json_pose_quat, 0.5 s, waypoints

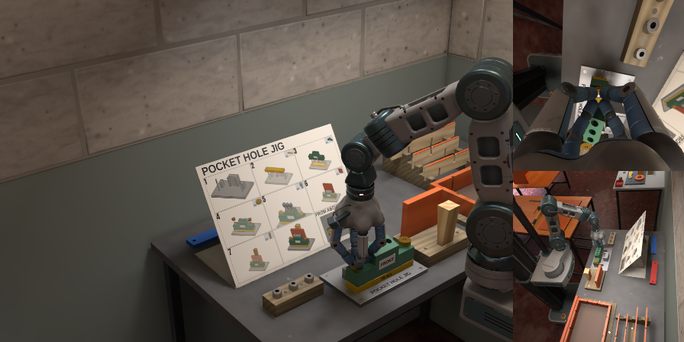R 378 248 96, 0 0 -100, 76 -64 0, 11, tips 0 -15 157, 15 0 157, 0 14 157, -15 0 156. Base. Camera -401 1237 926, 67 -60 -44, -68 -73 -4
{"arm": {"position": [0.378, 0.248, 0.096], "rotation": [0.001, 0.907, 0.422, 0.002], "gripper": 0.011, "thumb": [0.000, -0.015, 0.157], "index": [0.015, 0.000, 0.157], "middle": [0.000, 0.014, 0.157], "ring": [-0.015, 0.000, 0.156]}, "base": [0.000, 0.000, 0.000]}

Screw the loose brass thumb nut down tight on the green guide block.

{"arm": {"position": [0.378, 0.247, 0.099], "rotation": [0.002, 0.910, 0.415, -0.002], "gripper": 0.045, "thumb": [0.000, -0.029, 0.158], "index": [0.030, 0.000, 0.158], "middle": [0.000, 0.031, 0.158], "ring": [-0.031, 0.000, 0.158]}, "base": [0.000, 0.000, 0.001]}
